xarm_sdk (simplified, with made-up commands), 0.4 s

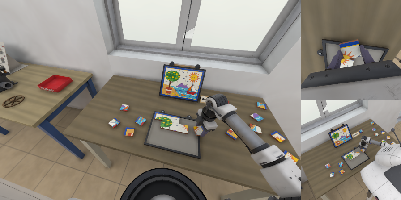R 648 -165 54, 0 0 -100, -93 -37 0, 54. Base. Camera 249 21 632, 68 18 -71, 26 -97 0
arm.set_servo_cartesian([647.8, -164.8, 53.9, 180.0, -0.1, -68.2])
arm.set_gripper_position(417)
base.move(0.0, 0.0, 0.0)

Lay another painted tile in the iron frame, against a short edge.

arm.set_servo_cartesian([654.1, -138.4, 44.2, 180.1, 0.3, -88.8])
arm.set_gripper_position(347)
base.move(-0.2, -0.2, 0.0)
